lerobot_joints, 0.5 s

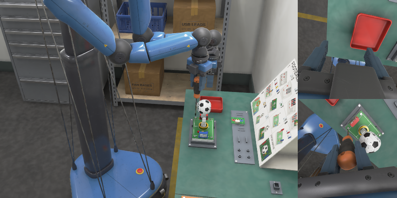R joints -51 32 70 0 -103 142, 417 208 218, -1 -1 -100, 100 0 -1, 33. L joints 36 -5 103 0 -98 0, 342 409 114, 0 0 -100, 59 -81 0, 82. Torso joints 832. Base. Camera 1123 -775 1045, -57 56 -60, 72 70 -3
{"right_j1.pos": -51.5, "right_j2.pos": 32.4, "right_j3.pos": 70.1, "right_j4.pos": 0.1, "right_j5.pos": -103.0, "right_j6.pos": 141.7, "right_grip.pos": 35, "left_j1.pos": 36.2, "left_j2.pos": -5.0, "left_j3.pos": 102.8, "left_j4.pos": -0.2, "left_j5.pos": -97.6, "left_j6.pos": -0.1, "left_grip.pos": 88, "t1.pos": 832.0, "forward.pos": 0.0, "left.pos": 0.0, "turn_left.pos": 0.0}

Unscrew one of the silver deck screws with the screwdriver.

{"right_j1.pos": -51.3, "right_j2.pos": 31.9, "right_j3.pos": 67.5, "right_j4.pos": -0.1, "right_j5.pos": -99.6, "right_j6.pos": 97.6, "right_grip.pos": 0, "left_j1.pos": 36.2, "left_j2.pos": -4.7, "left_j3.pos": 102.3, "left_j4.pos": -0.2, "left_j5.pos": -97.6, "left_j6.pos": 0.0, "left_grip.pos": 88, "t1.pos": 831.8, "forward.pos": 0.0, "left.pos": 0.1, "turn_left.pos": 0.0}
